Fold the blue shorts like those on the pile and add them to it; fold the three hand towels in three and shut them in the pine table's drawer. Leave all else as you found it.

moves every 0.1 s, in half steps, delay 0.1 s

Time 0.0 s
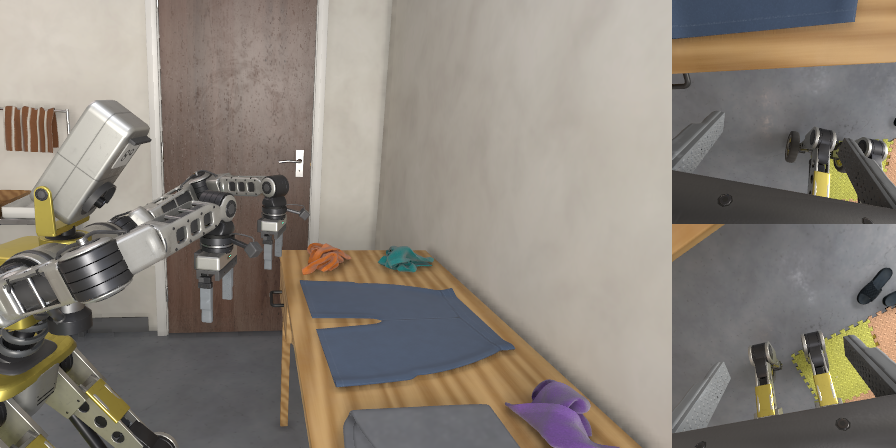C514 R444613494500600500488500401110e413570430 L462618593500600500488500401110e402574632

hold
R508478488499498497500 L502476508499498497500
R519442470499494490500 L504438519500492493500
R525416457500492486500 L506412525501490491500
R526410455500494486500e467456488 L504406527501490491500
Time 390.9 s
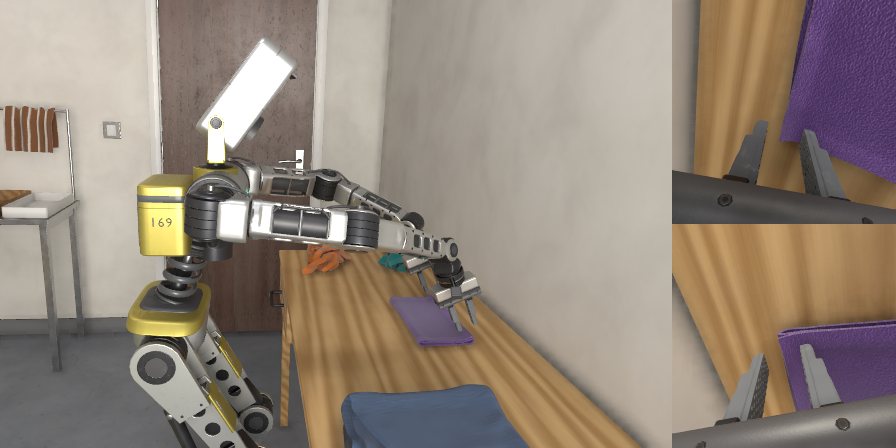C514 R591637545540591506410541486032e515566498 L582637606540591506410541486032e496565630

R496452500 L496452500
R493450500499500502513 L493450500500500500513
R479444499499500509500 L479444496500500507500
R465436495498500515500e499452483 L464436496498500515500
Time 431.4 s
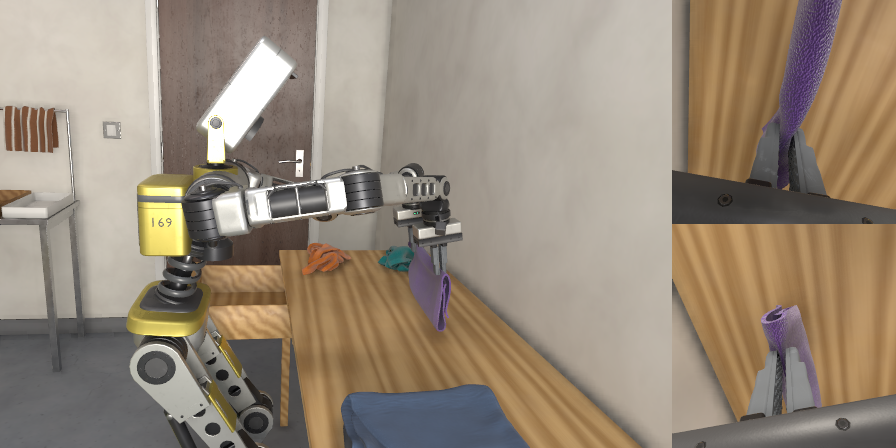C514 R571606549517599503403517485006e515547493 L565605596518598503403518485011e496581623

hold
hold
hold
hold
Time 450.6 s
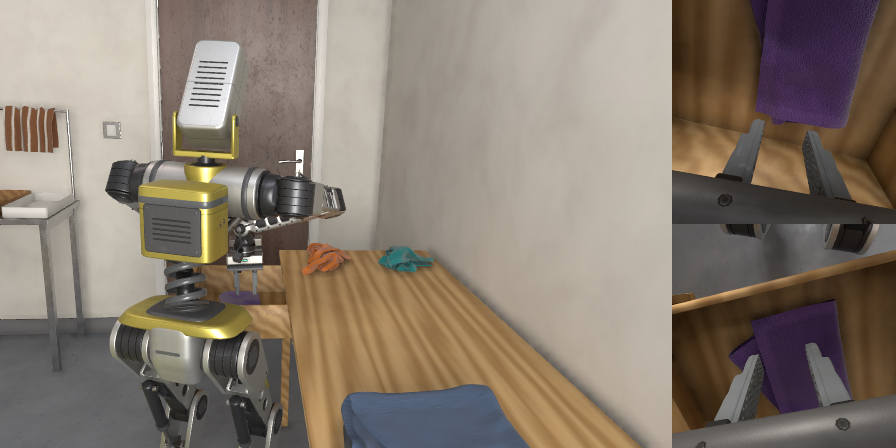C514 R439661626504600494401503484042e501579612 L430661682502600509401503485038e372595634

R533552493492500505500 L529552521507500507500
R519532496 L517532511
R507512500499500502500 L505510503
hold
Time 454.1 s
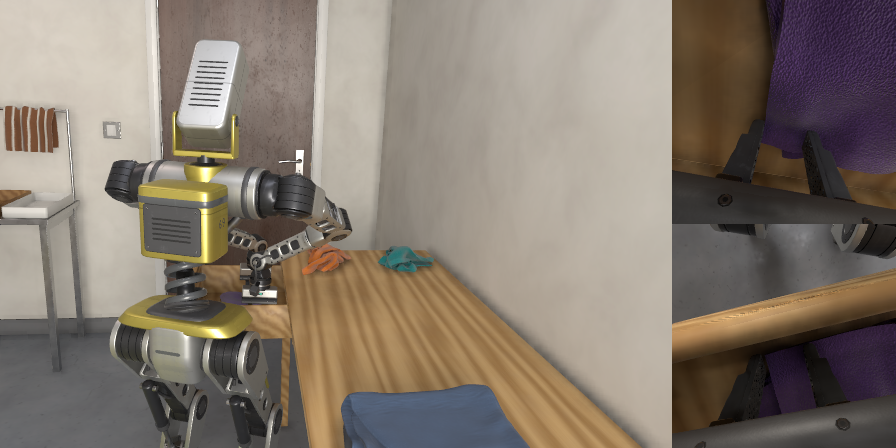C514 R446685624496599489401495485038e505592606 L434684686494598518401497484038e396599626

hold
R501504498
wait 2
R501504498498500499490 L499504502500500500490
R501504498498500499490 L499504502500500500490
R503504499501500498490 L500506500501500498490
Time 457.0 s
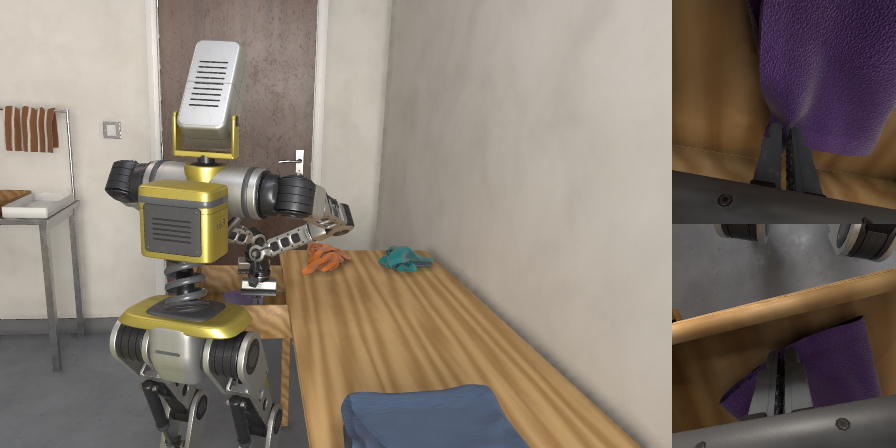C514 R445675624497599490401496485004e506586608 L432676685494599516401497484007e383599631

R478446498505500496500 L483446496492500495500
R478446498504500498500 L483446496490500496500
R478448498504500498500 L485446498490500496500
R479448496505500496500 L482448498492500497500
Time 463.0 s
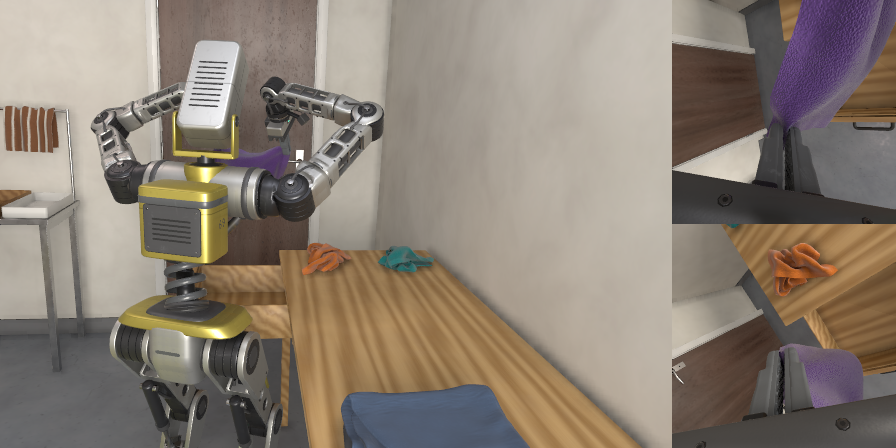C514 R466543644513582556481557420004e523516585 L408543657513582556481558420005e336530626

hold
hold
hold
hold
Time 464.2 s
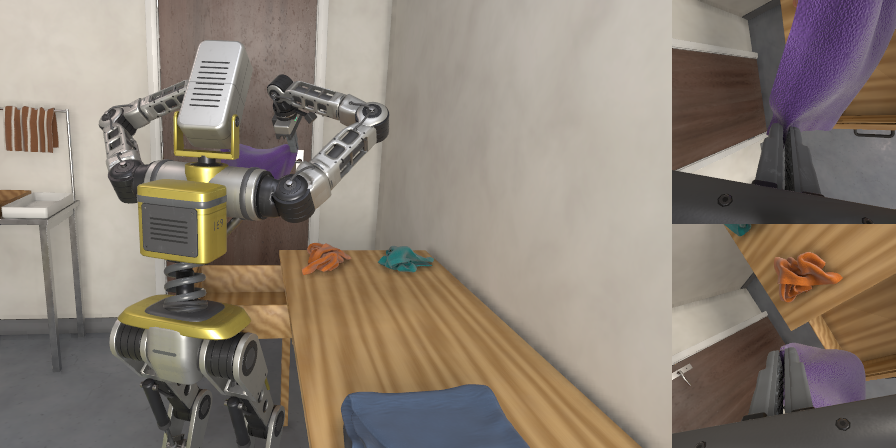C514 R474543640517582555476557422004e527516575 L417543658517582555476557422005e345530634

R503500499 L503498499 B500500446
B500500440
B500500435
B500500430
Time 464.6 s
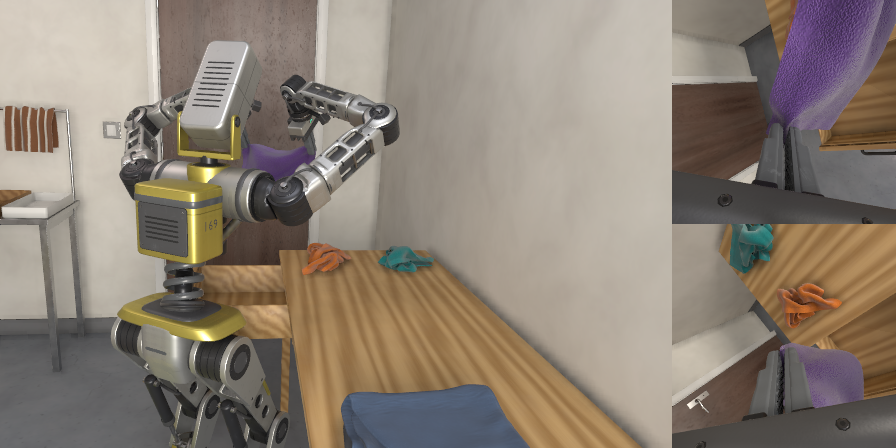C514 R490543630526582551463557427004e531517556 L436543657526582551463557427005e362530647

B500500426
B500500422
B500500420
R501498498 B500500418
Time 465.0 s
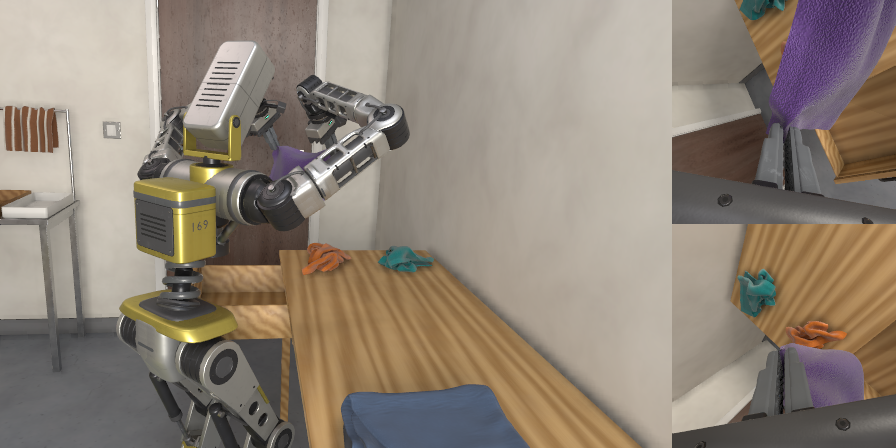C514 R507543612537582544448558437004e531517530 L462543651537582544448557437005e388530658

B500500417
L501500498 B500500417
L501500498501502498500 B500500419
R500500500500502500500 L500500500 B500500421
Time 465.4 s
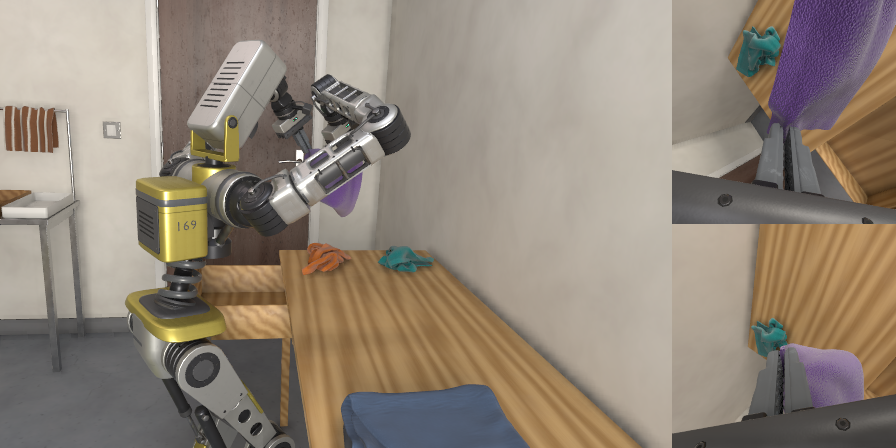C514 R522543589547582534434558452004e524517504 L487543638547582534434557452004e417530663

B500500423
B500500426
B500500431
R499500502 B500500437
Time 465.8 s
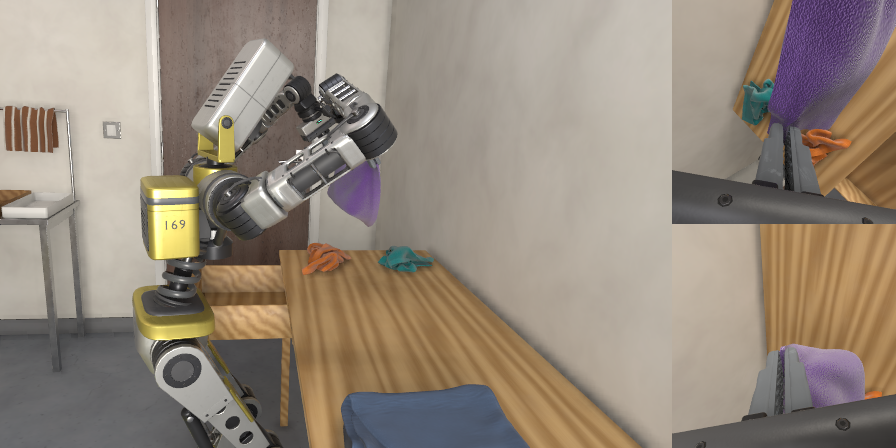C514 R530543565553582522424558469004e513517482 L507543620554582522425558469004e443530661

B500500443
L499500502 B500500449
B500500455
B500500463
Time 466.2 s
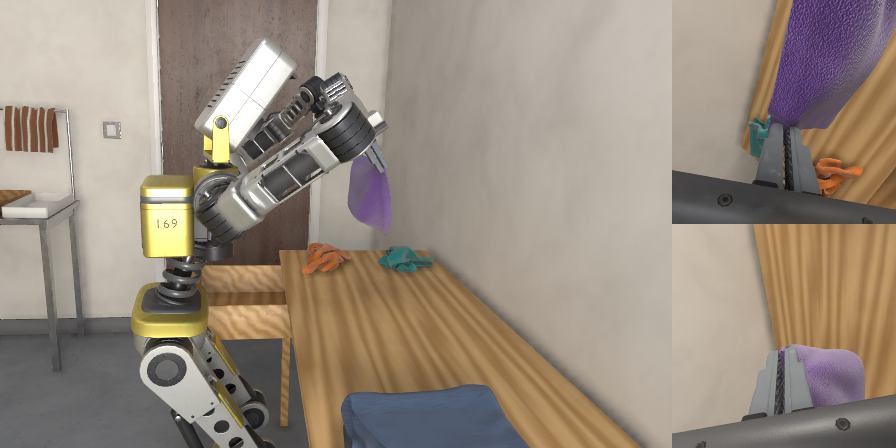C514 R532543545556582512420558483004e502516469 L520543604557582512420558483004e462530656

R499500502 B500500471
R499500502500500500500 L499500502 B500500480
B500500488
R499500502 L499500502
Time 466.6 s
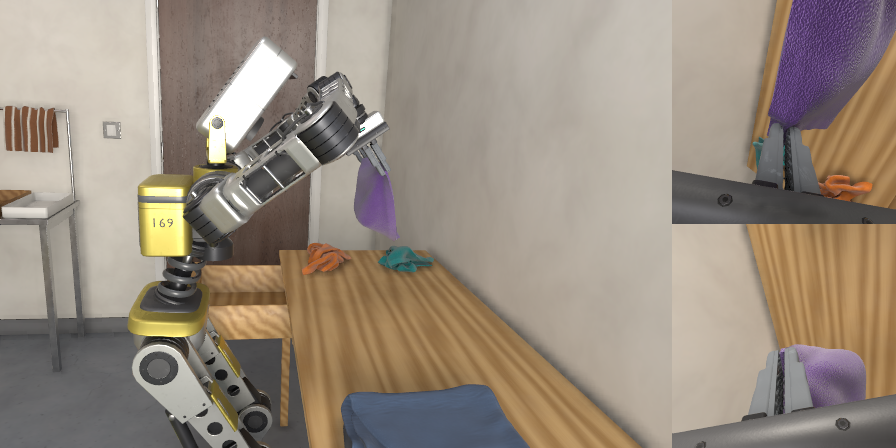C514 R532543538557582508419558488004e497516464 L523543597557582508419558488004e469530654

L499500502
L499500502502500501500
hold
L501498498500500500500
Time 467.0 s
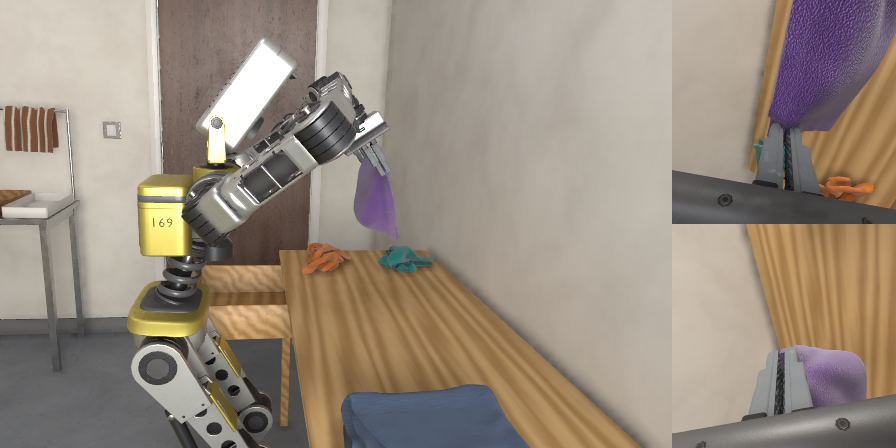C514 R531543538557582508419558488004e497516464 L523543598557582508419558489004e469530653

hold
L500500500
hold
hold
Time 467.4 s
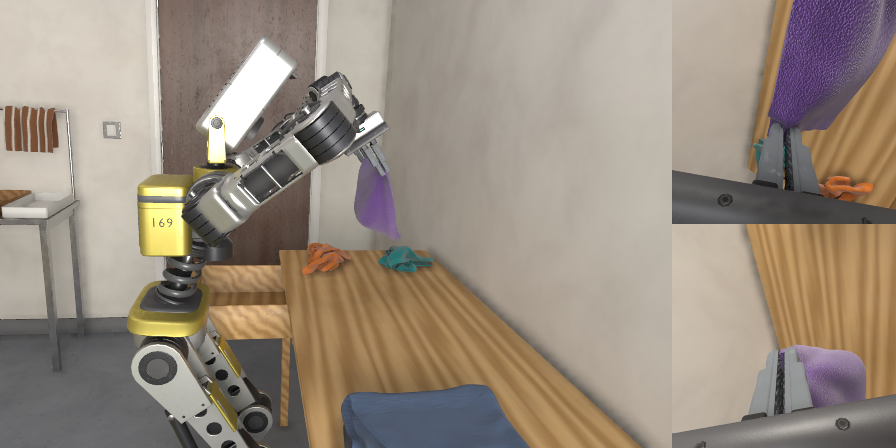C514 R531543538557582508419558488004e497516464 L523543597557582508419558488004e469530653

hold
hold
hold
hold
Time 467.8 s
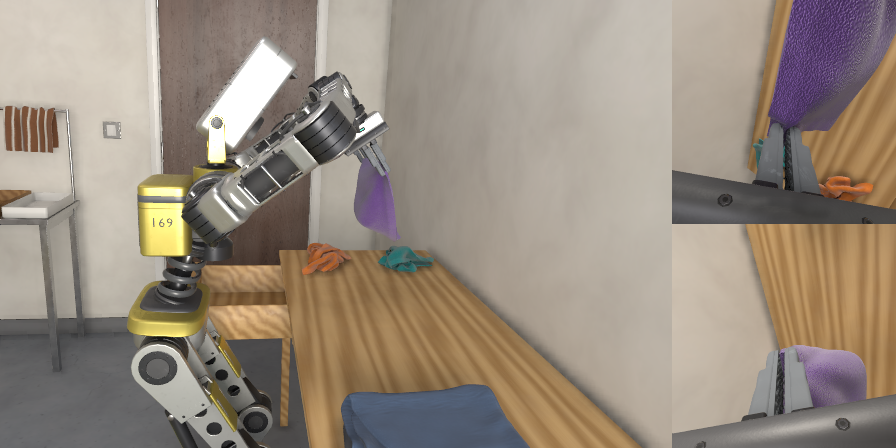C514 R531543538557582508419558488004e497516464 L523543597557582508419558488004e469530654

hold
R500486507502500494500 L500500500500500500536
R501470513502498489500 L499498502500500500540
R503462514503498488500 L492492516e481494512
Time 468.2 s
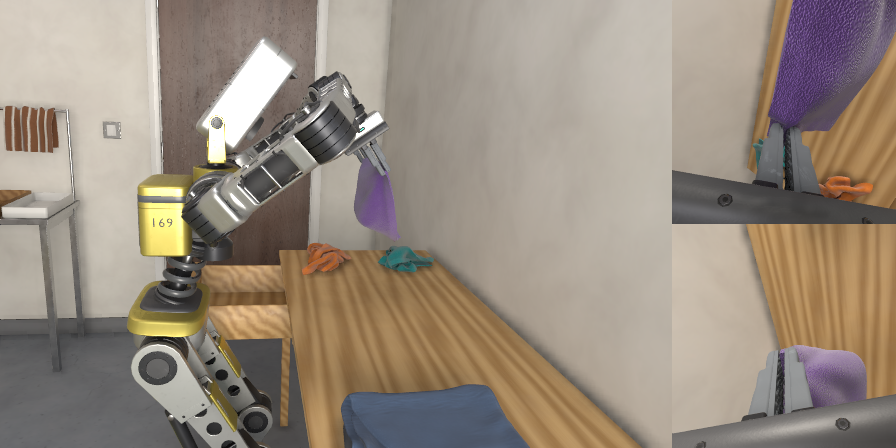C514 R532541539559580509421560488004e496515465 L523543597557582508419558488028e469530654

R502460511502500485500 L485486531e464488520
R501458510502500485500 L483484539
R502460508501500487500 L482486536497500501500
R502472504502500489500 L491502518485500502500
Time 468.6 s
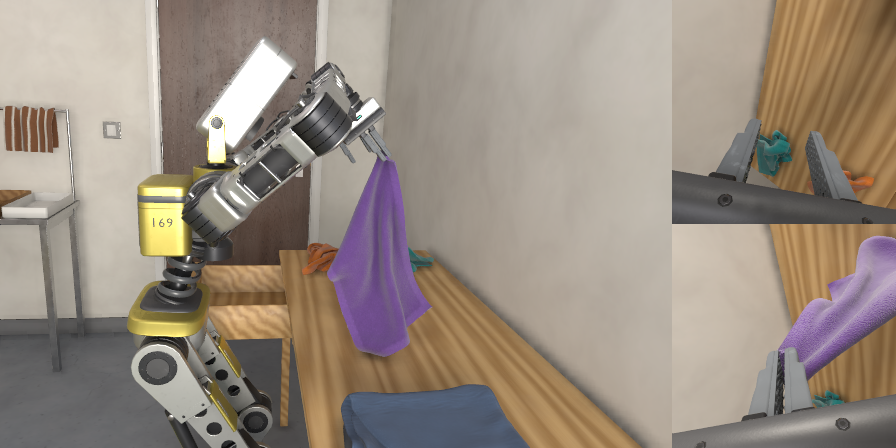C514 R532532542567574510427568489004e494512467 L520540604557582508419558488044e462529658

R501486503 L498520499472500503500
R501492503502500497500 L504530490466500505500
R501490503500500496500 L503530488463500505500
R500490500 L503530488463500505500
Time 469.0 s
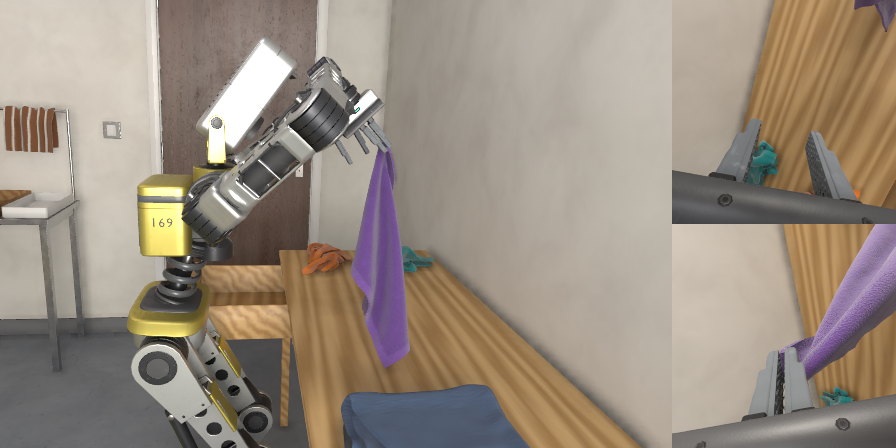C514 R532529542570571511430571490004e494511467 L520544604555583491418552477044e459537663

R500490500499500497500 L502530489465500504500
R502490501500500496500 L502528489466500505500
R501492503 L502526489463500505500
R499492502502500497500 L502526489463502505500
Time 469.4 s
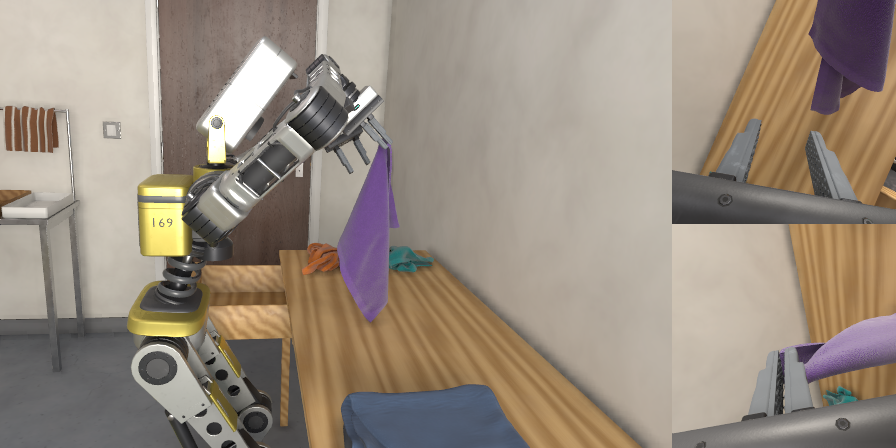C514 R532527542572569511432573489004e493510468 L520550601552579469416541464044e454545668

R499490502 L502528489465502504500
R502490501500500496500 L502526489465500504500
R502492501 L502526489463500505500
R499492502499500497500 L502526489463502505500
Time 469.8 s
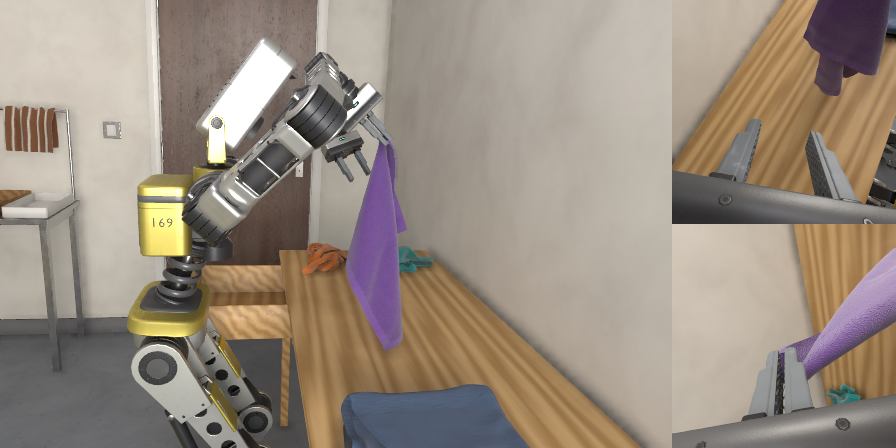C514 R532525543573567511434574490004e493510468 L521556599550570449415528455044e447553672

R499490502500500496500 L504526490466502505500
R501490503 L503524492466500505500
R502490501502500497500 L501524491463500505500
R500492500 L501524491463500505500
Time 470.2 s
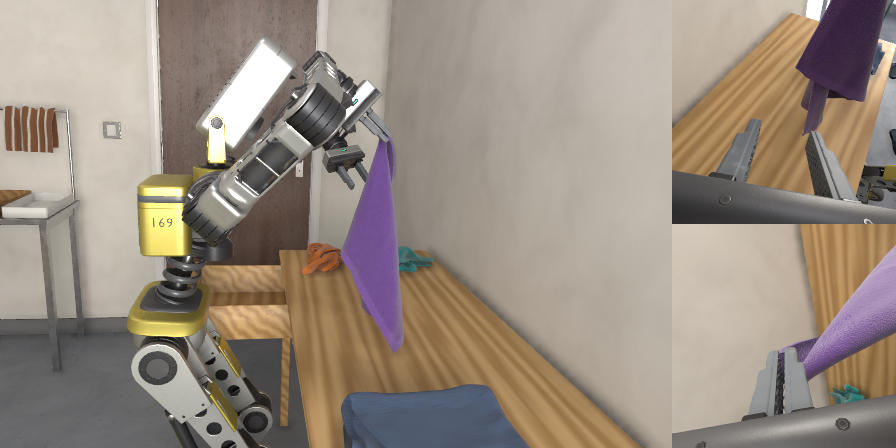C514 R532523543575566512435575490004e492509468 L521562597547555431414512450044e440559674

R500492500500500496500 L502522494466500505500
R500494500 L502514497480500502500
hold
L500500500500500500500
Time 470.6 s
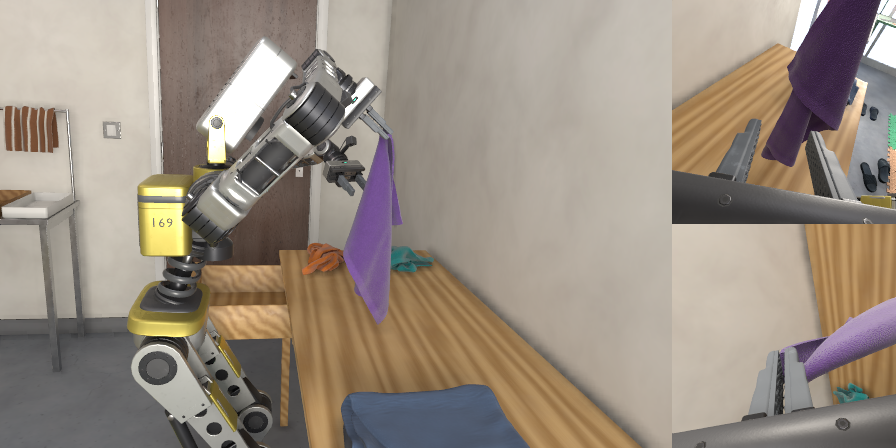C514 R532522543576564512437577490004e492509468 L522565596546542422414500449044e436561674

hold
hold
hold
hold
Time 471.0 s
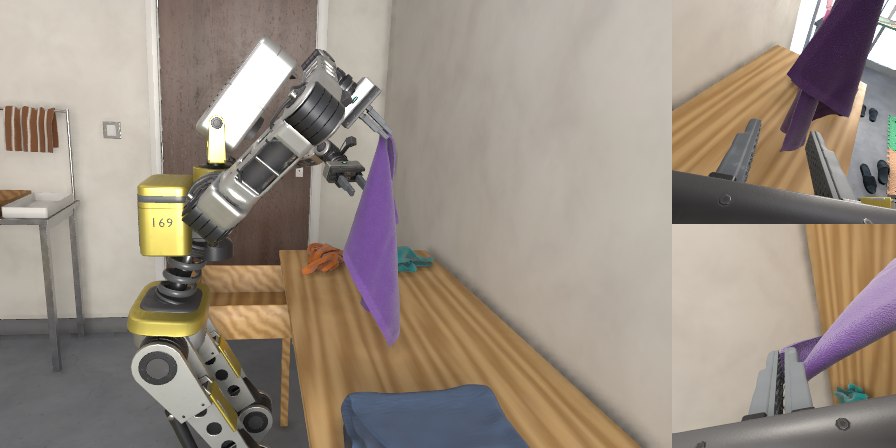C514 R532522543576564512437577490004e492509468 L522565596546542422414500449044e436561674

hold
hold
hold
hold
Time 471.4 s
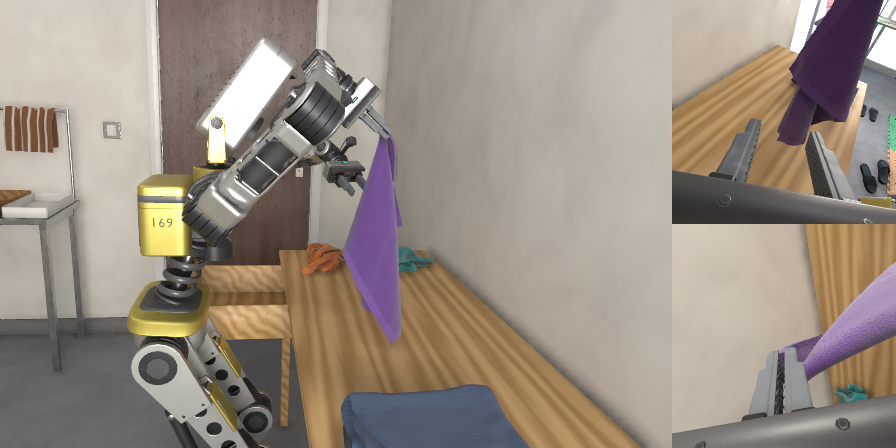C514 R532522543576564512437577490004e492509468 L522565596546542422414500449044e436561674

hold
hold
hold
hold
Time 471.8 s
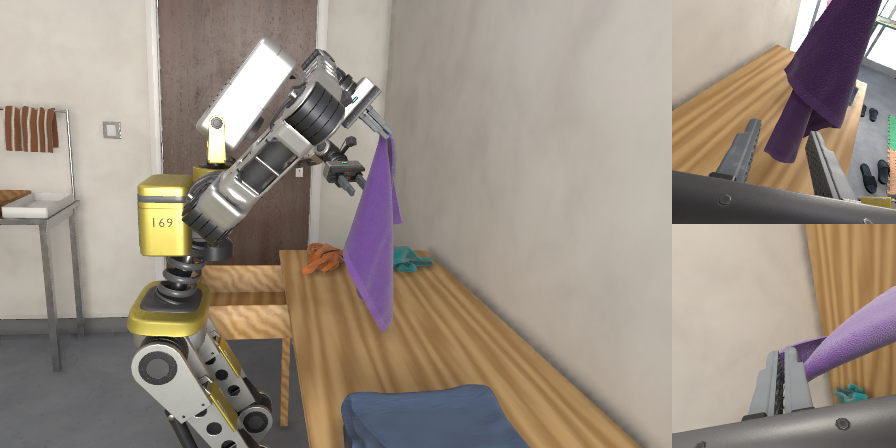C514 R532522543576564512437577490004e492509468 L522565596546542422414500449044e436561674

hold
hold
hold
hold
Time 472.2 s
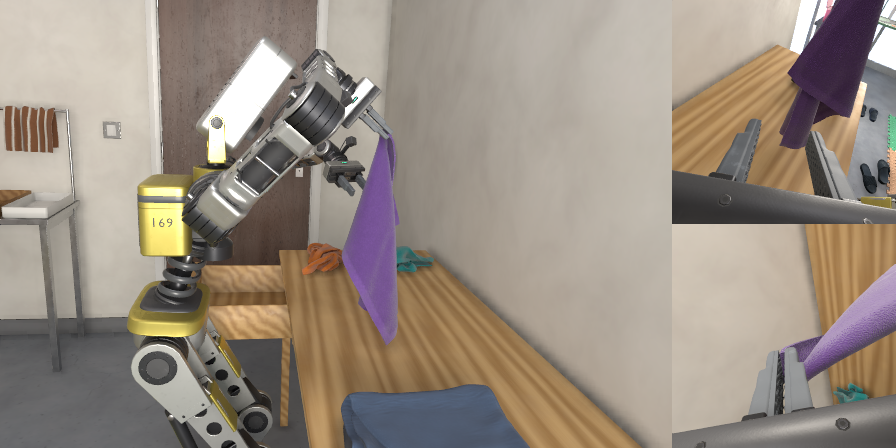C514 R532522543576564512437577490004e492509468 L522565596546542422414500449044e436561674

hold
hold
hold
hold
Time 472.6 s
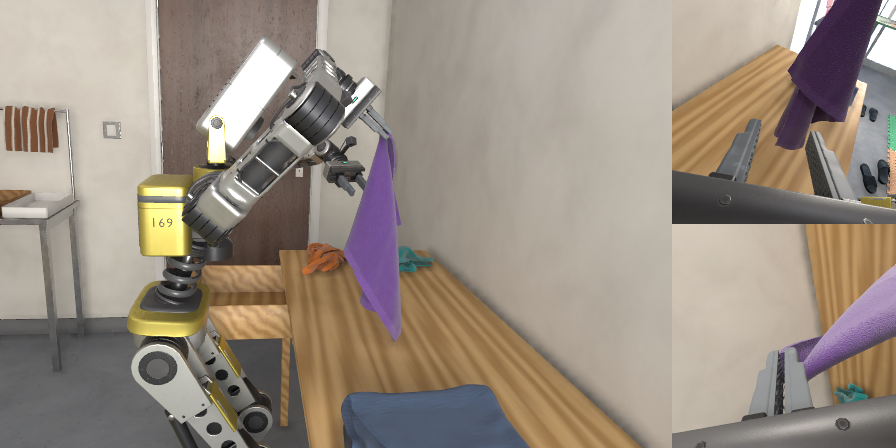C514 R532522543576564512437577490004e492509468 L522565596546542422414500449044e436561674

hold
hold
hold
hold
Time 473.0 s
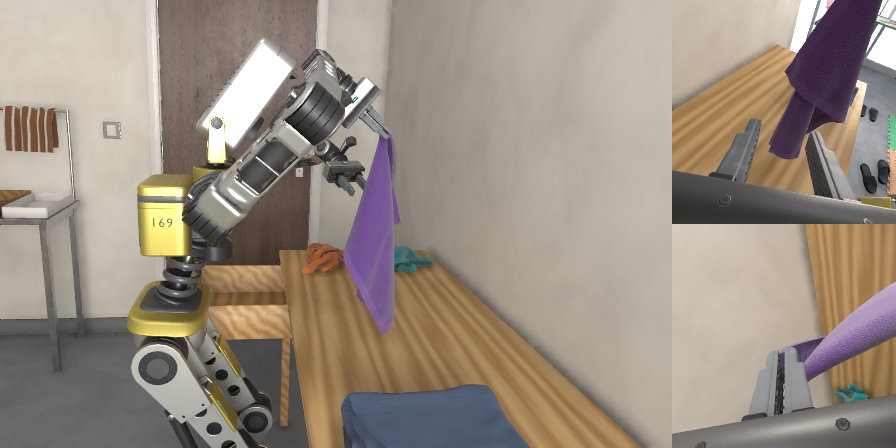C514 R532522543576564512437577490004e492509468 L522565596546542422414500449044e436561674

hold
hold
hold
hold
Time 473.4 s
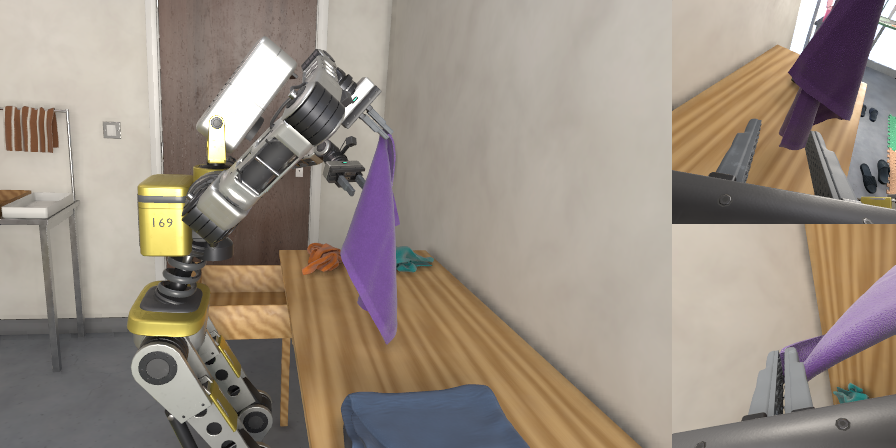C514 R532522543576564512437577490004e492509468 L522565596546542422414500449044e436561674

hold
hold
hold
hold
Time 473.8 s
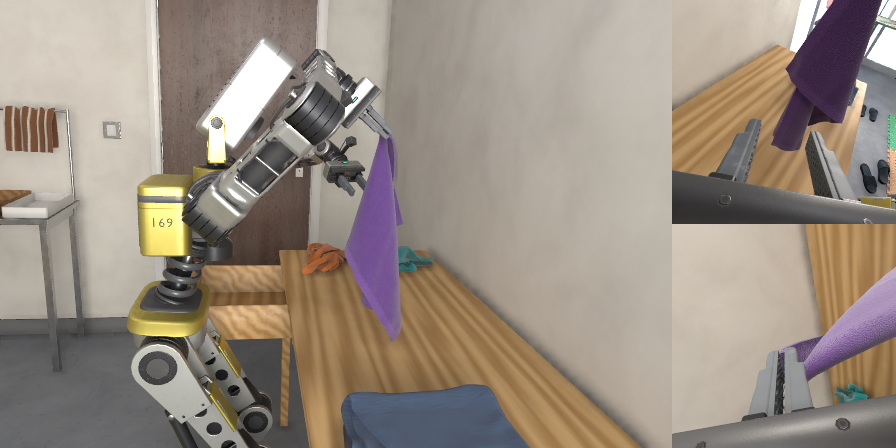C514 R532522543576564512437577490004e492509468 L522565596546542422414500449044e436561674

hold
hold
hold
hold
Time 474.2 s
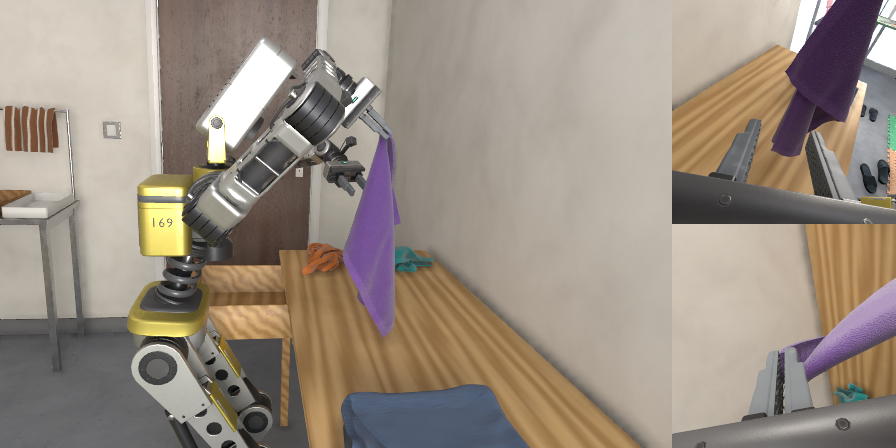C514 R532522543576564512437577490004e492509468 L522565596546542422414500449044e436561674

hold
hold
hold
hold
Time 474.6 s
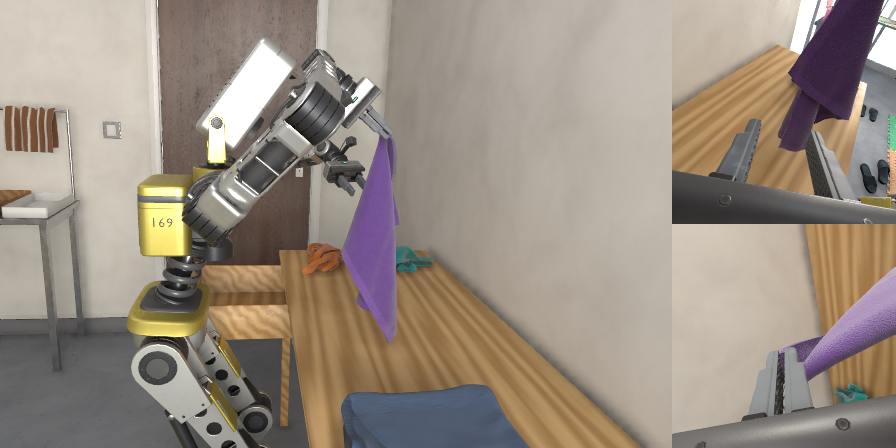C514 R532522543576564512437577490004e492509468 L522565596546542422414500449044e436561674

hold
hold
hold
hold
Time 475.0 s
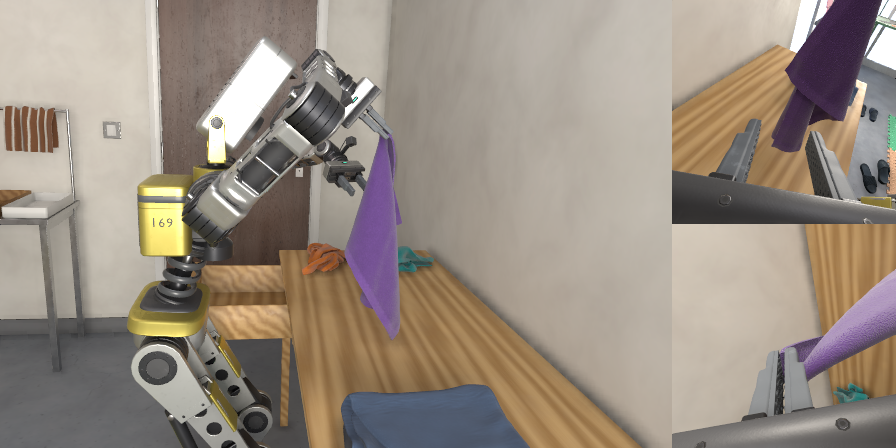C514 R532522543576564512437577490004e492509468 L522565596546542422414500449044e436561674

hold
hold
hold
hold
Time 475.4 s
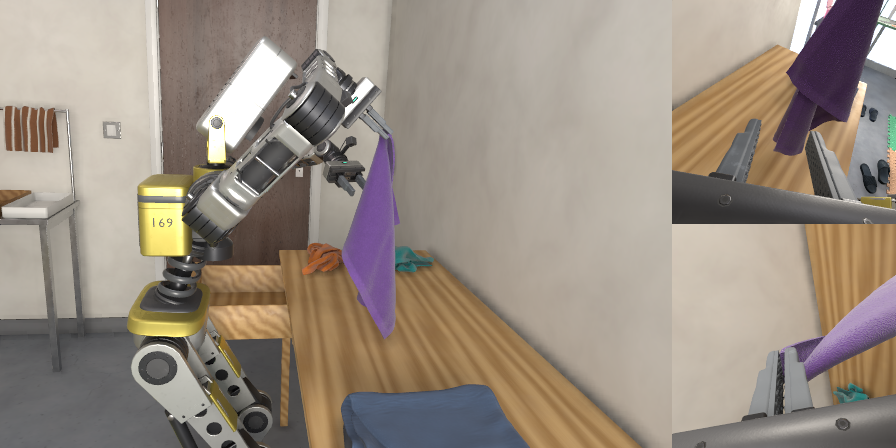C514 R532522543576564512437577490004e492509468 L522565596546542422414500449044e436561674

hold
hold
hold
hold
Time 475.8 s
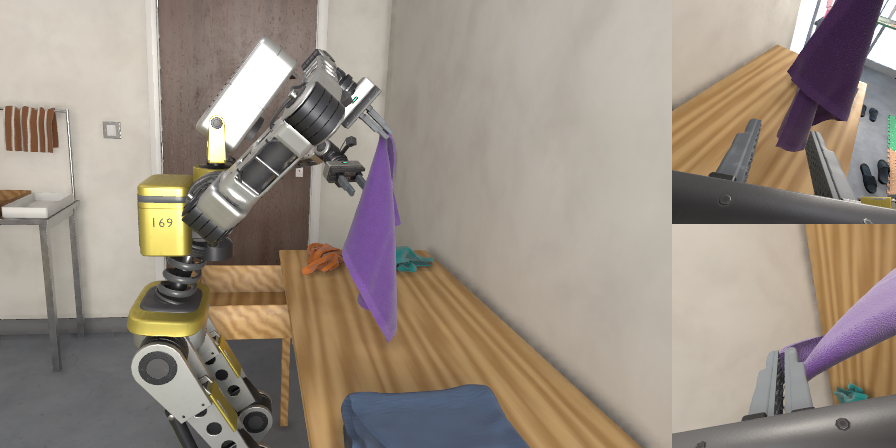C514 R532522543576564512437577490004e492509468 L522565596546542422414500449044e436561674

hold
hold
hold
hold
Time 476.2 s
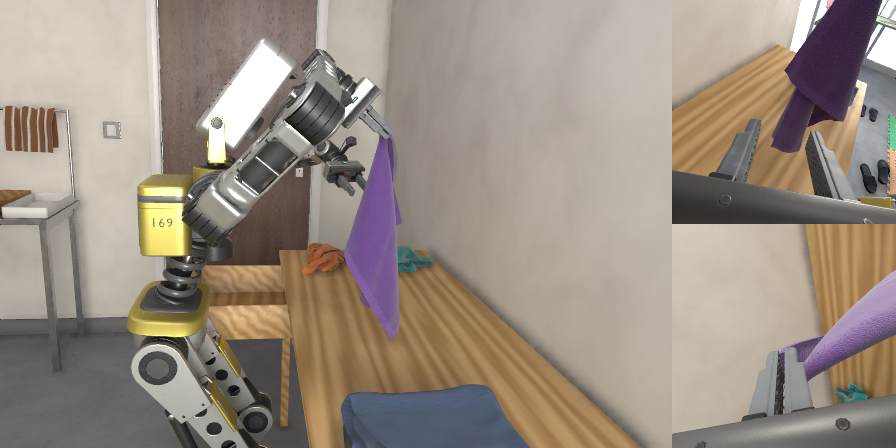C514 R532522543576564512437577490004e492509468 L522565596546542422414500449044e436561674

hold
hold
hold
hold
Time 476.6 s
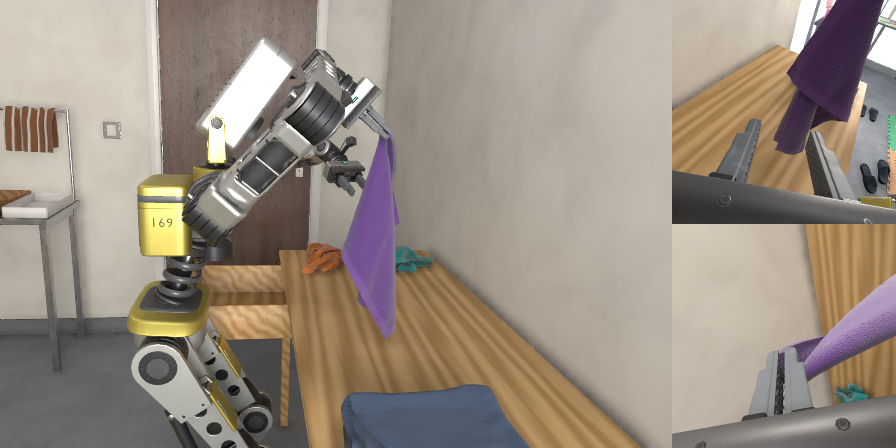C514 R532522543576564512437577490004e492509468 L522565596546542422414500449044e436561674

hold
hold
hold
hold
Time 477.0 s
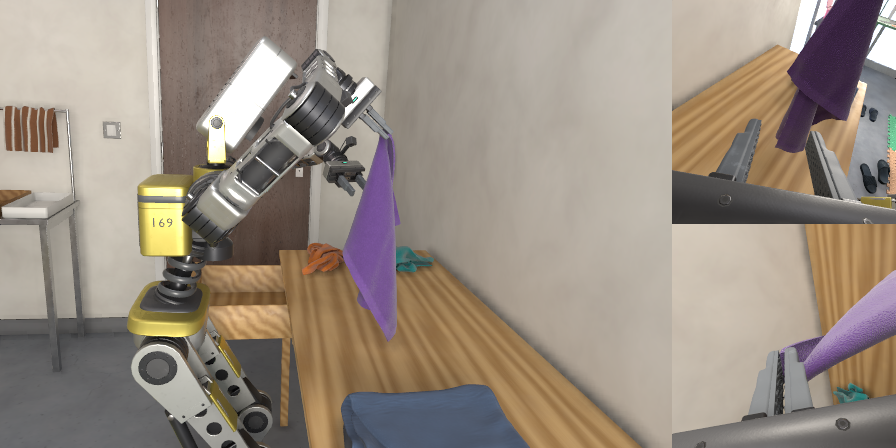C514 R532522543576564512437577490004e492509468 L522565596546542422414500449044e436561674

hold
hold
hold
hold
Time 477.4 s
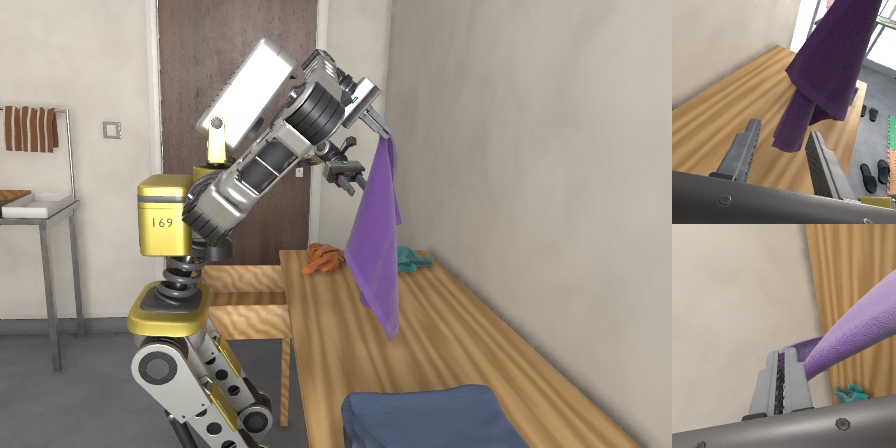C514 R532522543576564512437577490004e492509468 L522565596546542422414500449044e436561674

hold
hold
hold
hold
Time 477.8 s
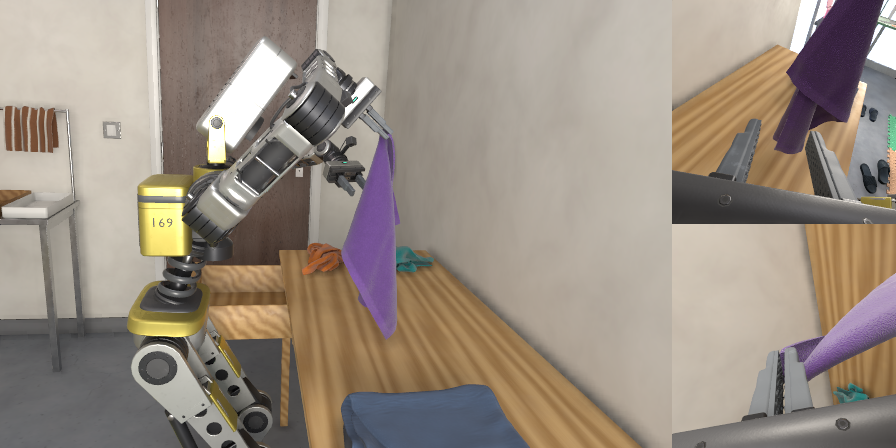C514 R532522543576564512437577490004e492509468 L522565596546542422414500449044e436561674

hold
hold
hold
hold
